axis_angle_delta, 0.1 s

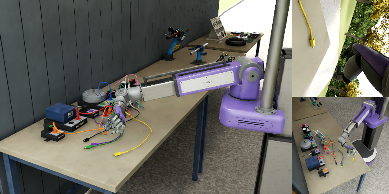R 627 378 123, 46 77 -45, -85 53 4, 11, tips 17 26 104, 17 69 105, 6 36 87, -9 31 78, -18 32 70. Base. Camera 87 1556 805, 27 -89 -37, -95 -30 1

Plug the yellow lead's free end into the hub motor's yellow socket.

position: -2.0 -0.5 -2.2; rotation: -0.58 0.57 0.59 8.6; thumb: 0.0 0.0 0.0; index: 0.0 0.0 0.0; middle: 0.0 0.0 0.0; ring: 0.0 0.0 -0.1; little: 0.0 0.0 0.0
base: 0.0 0.0 0.0
